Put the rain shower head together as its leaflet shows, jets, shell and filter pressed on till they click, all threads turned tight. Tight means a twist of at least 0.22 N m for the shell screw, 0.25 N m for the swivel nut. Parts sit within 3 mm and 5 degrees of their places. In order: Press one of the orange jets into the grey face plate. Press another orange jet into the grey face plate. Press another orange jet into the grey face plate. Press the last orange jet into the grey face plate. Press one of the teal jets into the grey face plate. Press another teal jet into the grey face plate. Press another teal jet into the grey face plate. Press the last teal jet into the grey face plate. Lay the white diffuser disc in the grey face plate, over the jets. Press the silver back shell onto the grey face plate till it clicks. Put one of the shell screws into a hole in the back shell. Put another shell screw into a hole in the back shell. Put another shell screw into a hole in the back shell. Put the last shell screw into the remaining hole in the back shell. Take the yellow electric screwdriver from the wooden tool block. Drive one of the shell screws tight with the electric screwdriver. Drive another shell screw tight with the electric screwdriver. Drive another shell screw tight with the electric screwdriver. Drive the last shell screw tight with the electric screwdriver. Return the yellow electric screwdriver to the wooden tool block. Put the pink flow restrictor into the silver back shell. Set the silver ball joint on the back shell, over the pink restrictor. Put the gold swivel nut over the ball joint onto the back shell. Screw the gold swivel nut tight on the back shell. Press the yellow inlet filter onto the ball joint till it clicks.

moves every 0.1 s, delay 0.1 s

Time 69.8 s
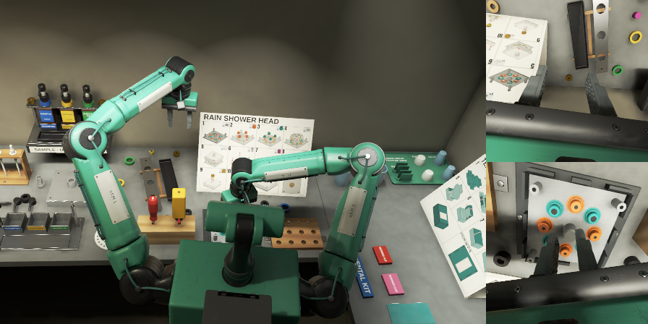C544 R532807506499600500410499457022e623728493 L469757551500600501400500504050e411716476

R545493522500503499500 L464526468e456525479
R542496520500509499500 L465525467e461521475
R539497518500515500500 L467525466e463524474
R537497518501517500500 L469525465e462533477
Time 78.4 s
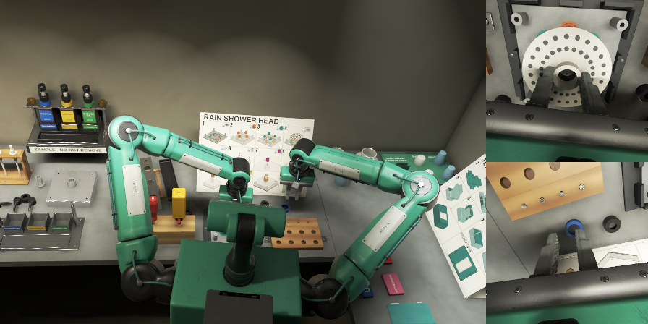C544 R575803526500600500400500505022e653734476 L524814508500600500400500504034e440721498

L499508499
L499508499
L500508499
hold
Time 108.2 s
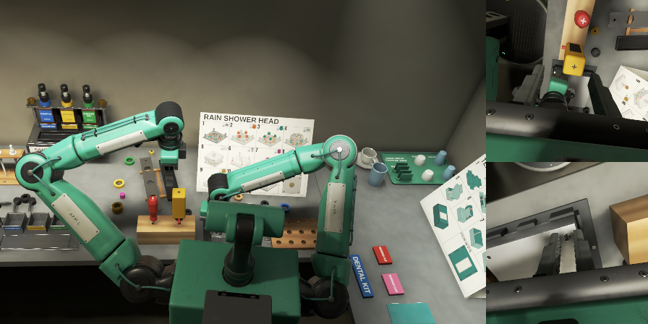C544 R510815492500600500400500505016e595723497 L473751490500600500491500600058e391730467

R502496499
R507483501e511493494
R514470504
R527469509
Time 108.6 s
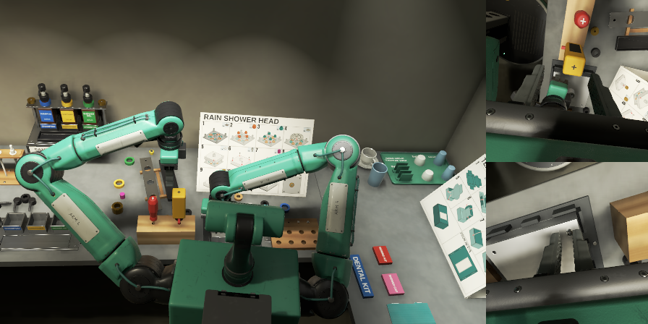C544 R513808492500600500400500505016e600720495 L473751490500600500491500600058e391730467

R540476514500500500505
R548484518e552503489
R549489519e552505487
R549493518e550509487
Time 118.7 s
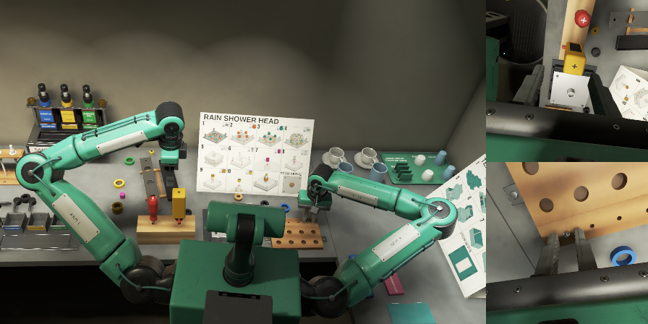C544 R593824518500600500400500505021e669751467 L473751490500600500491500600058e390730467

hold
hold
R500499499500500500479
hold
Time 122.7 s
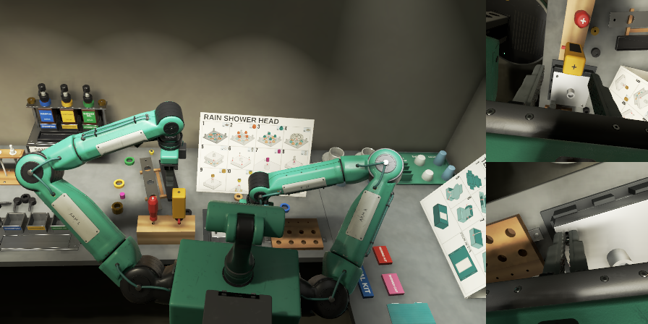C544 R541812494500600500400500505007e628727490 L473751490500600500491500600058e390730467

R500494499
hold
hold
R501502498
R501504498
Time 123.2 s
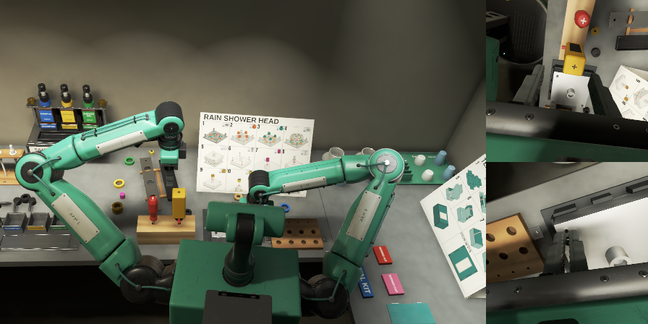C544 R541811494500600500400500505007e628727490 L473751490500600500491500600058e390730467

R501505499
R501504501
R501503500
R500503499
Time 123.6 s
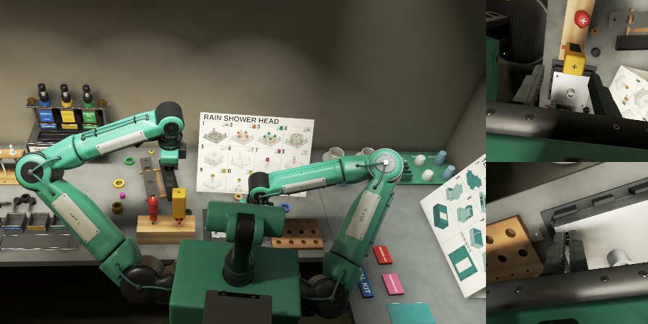C544 R541813494500600500400500505007e628727490 L473751490500600500491500600058e390730467

R501504499
hold
hold
R501501499
R501499499e499498498
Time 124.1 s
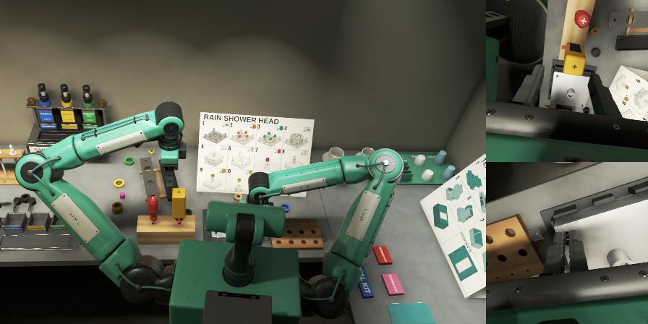C544 R541813494500600500400500505007e628727490 L473751490500600500491500600058e390730467

R501496499
R500493499
hold
hold
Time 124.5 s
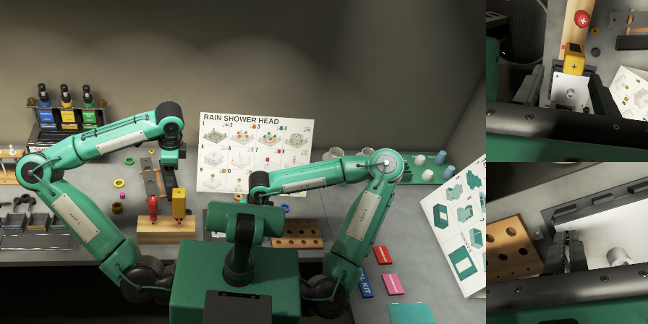C544 R541811494500600500400500505007e628726489 L473751490500600500491500600058e390730467

hold
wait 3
R502500499
hold
R501499499
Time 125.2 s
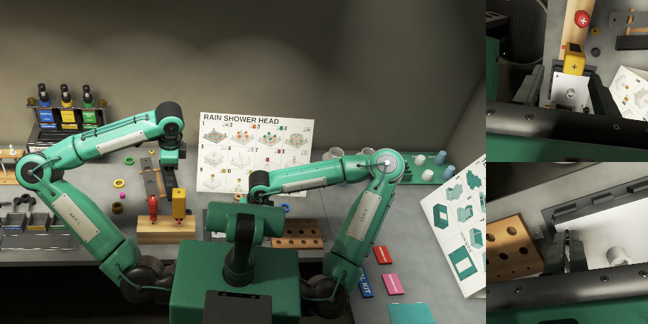C544 R541811494500600500400500505007e629726489 L473751490500600500491500600058e390730467

hold
hold
R500502498
R500504498
R500504499
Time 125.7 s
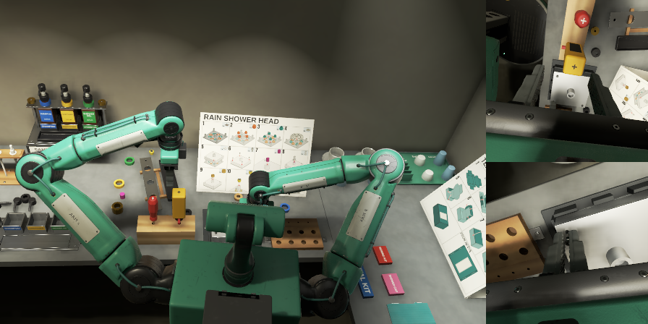C544 R541812494500600500400500505007e628726490 L473751490500600500491500600058e390730467

R501504501
R501503500
R501503500
hold
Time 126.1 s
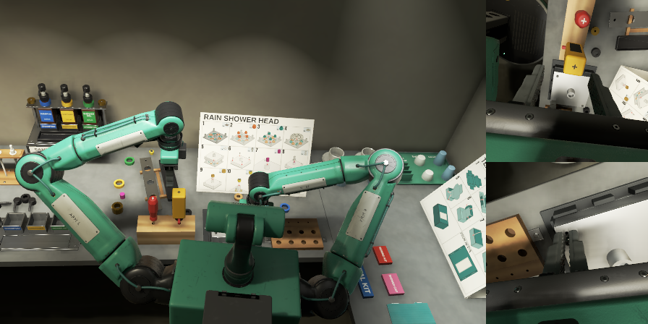C544 R541813494500600500400500505007e628727490 L473751490500600500491500600058e390730467

hold
R501501499
R501499499
R501496499
R501493499
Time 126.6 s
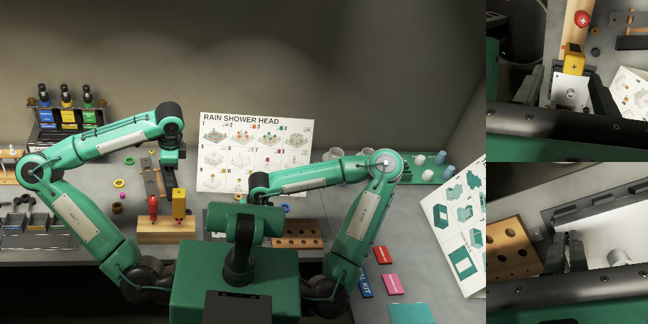C544 R541812494500600500400500505007e628727490 L473751490500600500491500600058e390730467

hold
hold
hold
R500500498
R500501496
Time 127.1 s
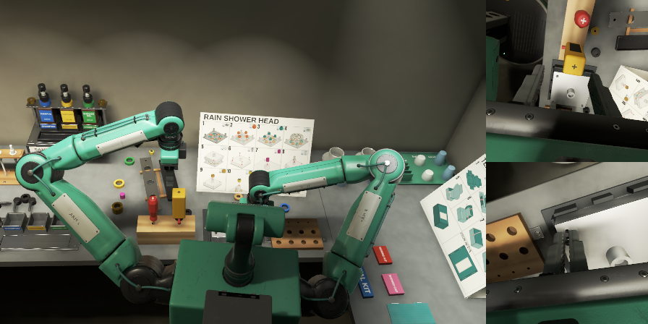C544 R541811494500600500400500505007e629726490 L473751490500600500491500600058e390730467

R501502497
R501502499
R501503500
R500504501
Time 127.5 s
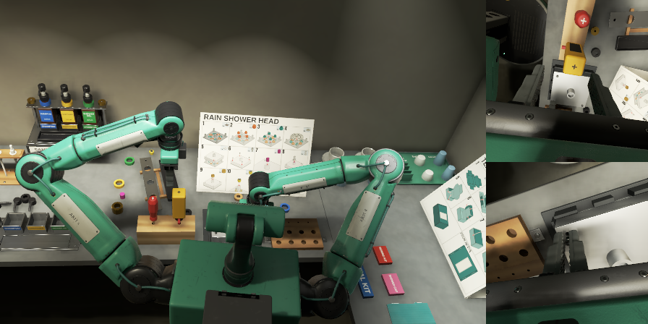C544 R541813494500600500400500505007e628727490 L473751490500600500491500600058e390730467

R500503500
R501503499
hold
hold
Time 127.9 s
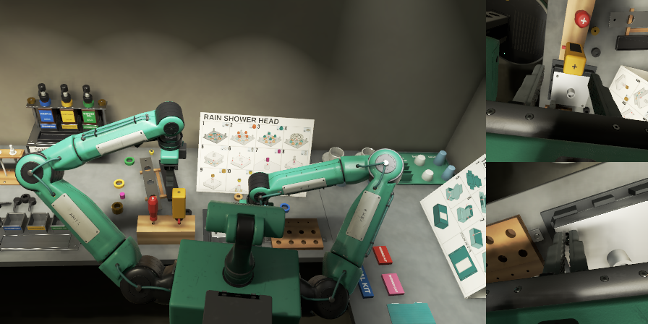C544 R541813494500600500400500505007e628727490 L473751490500600500491500600058e390730467

R501501499
R501498499
R501495499e499496497
R500493499e499495497
R500495499
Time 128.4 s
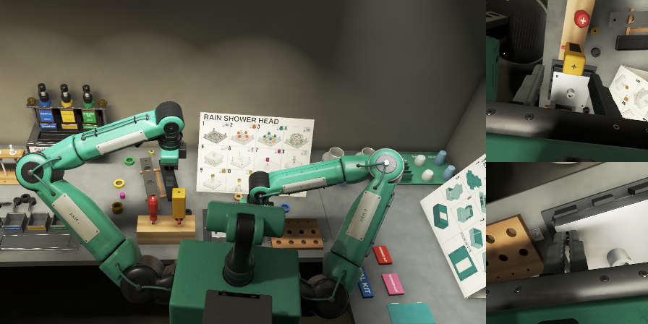C544 R541811494500600500400500505007e628726489 L473751490500600500491500600058e390730467

hold
hold
hold
R501500495
R501501492
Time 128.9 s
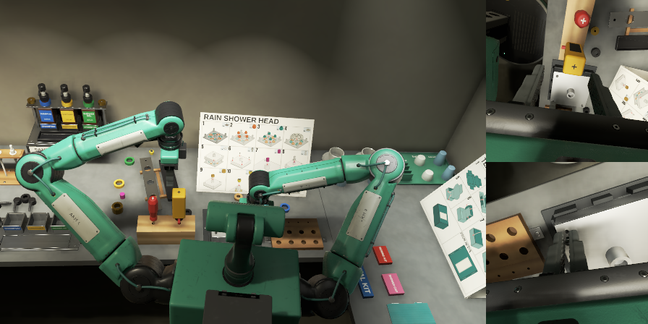C544 R541811494500600500400500505007e628726489 L473751490500600500491500600058e390730467

R501502493
R500503497
R500504500
R501504501
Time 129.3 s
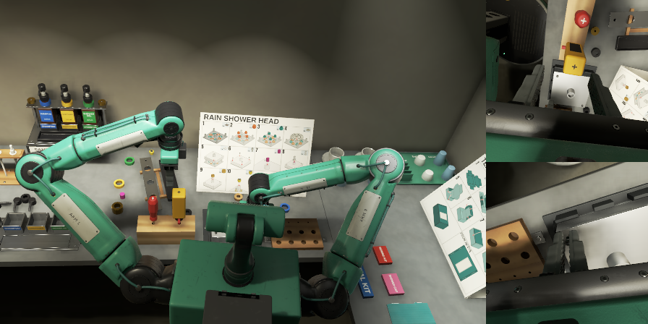C544 R541812492500600500400500505007e628726490 L473751490500600500491500600058e390730467

R501503500
R501502499
hold
hold
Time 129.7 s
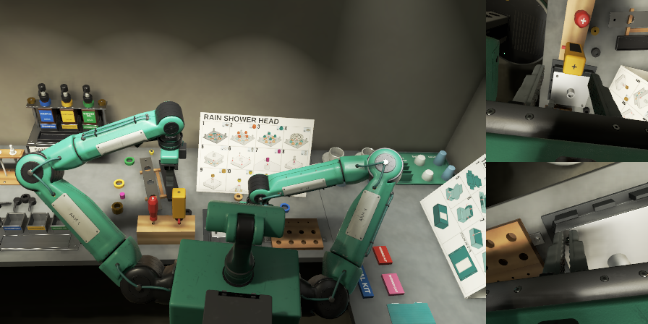C544 R541814492500600500400500505007e628727490 L473751490500600500491500600058e390730467

hold
R501501499
R501503499500500500510
R501502499500500500509
R502498499 L502501500
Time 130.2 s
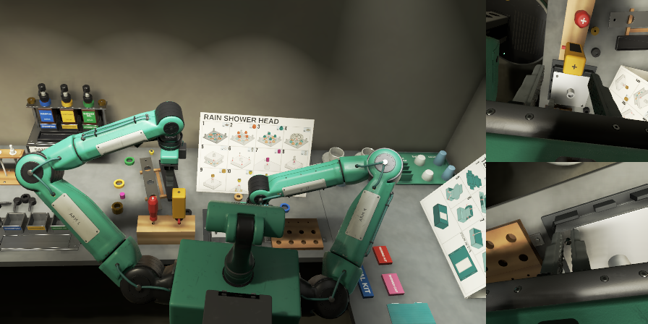C544 R541815492500600500400500505017e628727491 L473751490500600500491500600058e390730467

R513488497 L506510504
R527480496e531497480 L510521508
R542480495e546501471 L513530510
R551485495501500500534e554510466 L513533510500499501500
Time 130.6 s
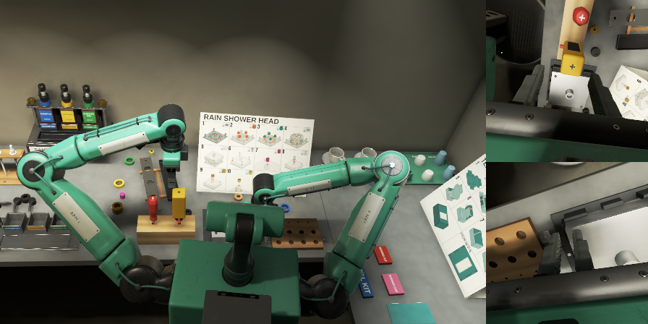C544 R548809491500600500400500505016e640726482 L476757493500600500491500600058e391731471

R555490494e557518463 L509529507
R556492494e556522460 L505521504
R556492493e554527456 L502511501
R555493493e549531454
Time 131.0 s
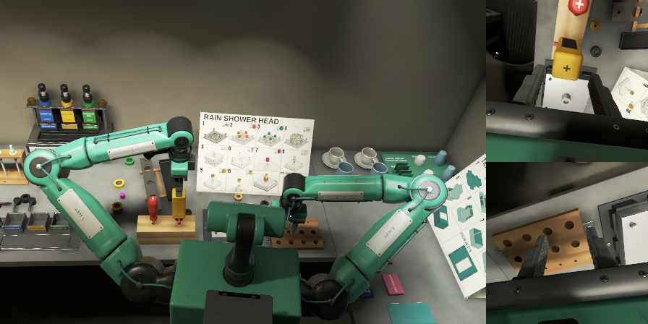C544 R571805488499600501400499505050e663736463 L479768496499600500490500600058e392734474

R550495494
R540496496
R523498498
R508499499
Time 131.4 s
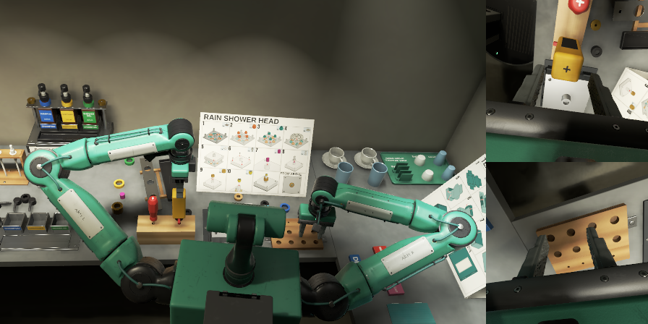C544 R590803485499600501400499505050e677748448 L479768495499600500490500600058e392734474

R500499499
hold
hold
hold
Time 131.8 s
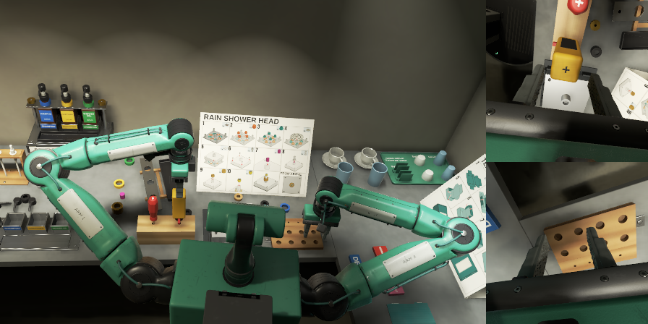C544 R591803485500600500400500505050e677748448 L479768496499600500490500600058e392734474

hold
R499499500 L500499498
hold
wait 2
L499512498500502499500
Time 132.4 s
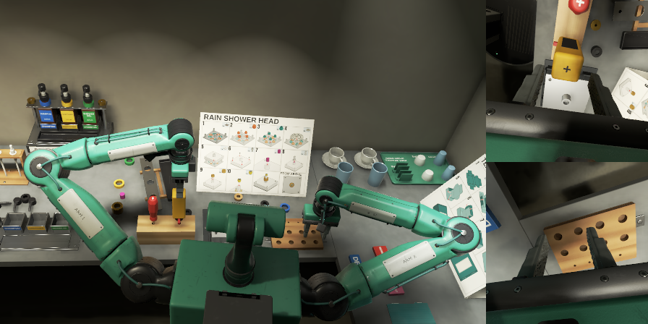C544 R591803485500600500400500505050e676748448 L479768495499600500490500600058e392734474

L498525498500503499500
L498531498500502499500
L499530499e495511502
L500530499e496509502
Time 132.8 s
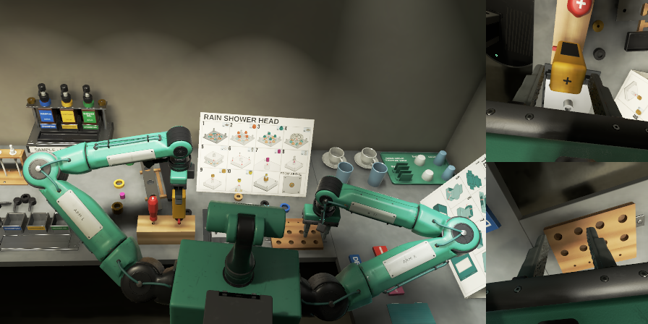C544 R591803485500600500400500505050e676748448 L479779495500600500493500600058e390739475

L500528499
L500518499
hold
hold
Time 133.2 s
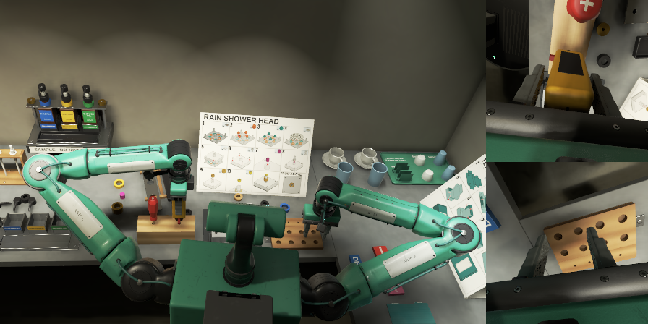C544 R591803485500600500400500505050e676748448 L479789495500600500493500600058e389742476

L500499498500500500460
L500500499500500500460
L500500499500500500460
L500499499500500500490
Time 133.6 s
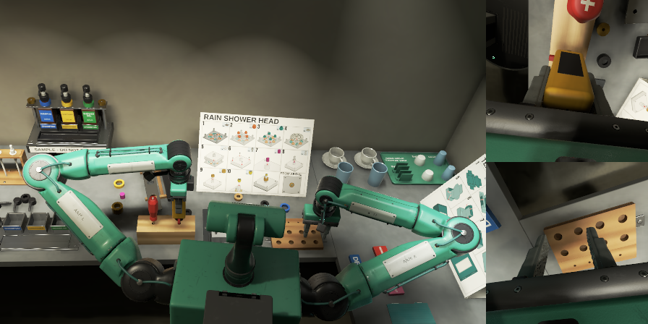C544 R591803485500600500400500505050e676747448 L479788495500600500493500600042e389742476

L500499499500500500490
L500499499500500500490
hold
hold
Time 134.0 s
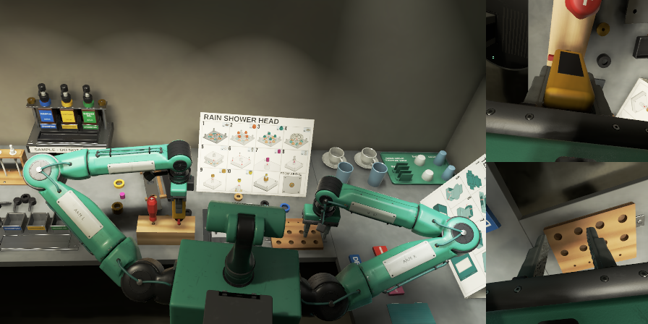C544 R591803485500600500400500505050e676748448 L479789495500600500493500600042e389742476

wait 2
L500481499
L500462499
L500450499e507481494
L502448499501498500500e510478494
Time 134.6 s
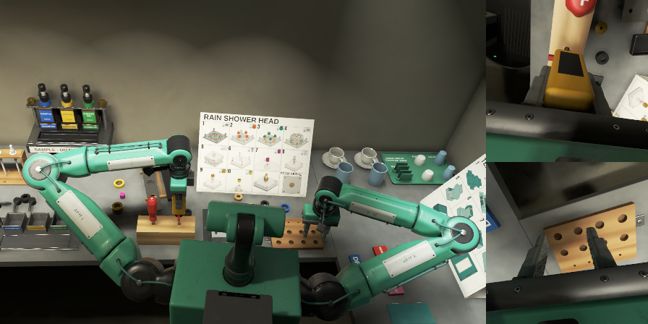C544 R591803485500600500400500505050e676748448 L479778495500600500493500600042e390737474

L512459498501484500500e515474497
L523474497500468501500e522470501
L531489496500460501500e527469503
L535499496500459500500e528470503
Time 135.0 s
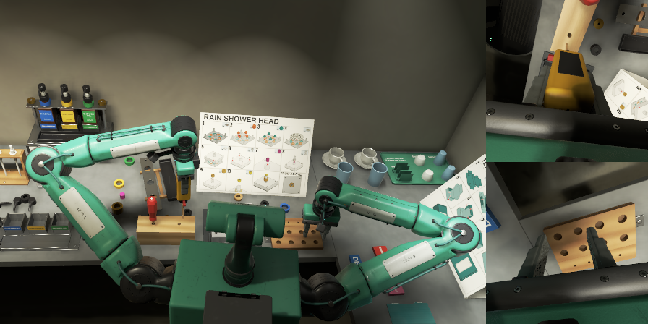C544 R591803485500600500400500505050e676748448 L485764494500600500463500593042e399725473

L537504496500458500500e530470502
L536507496500458500500e532471500
L535510495501457500500e533472499
L532513496501458500500e532474498
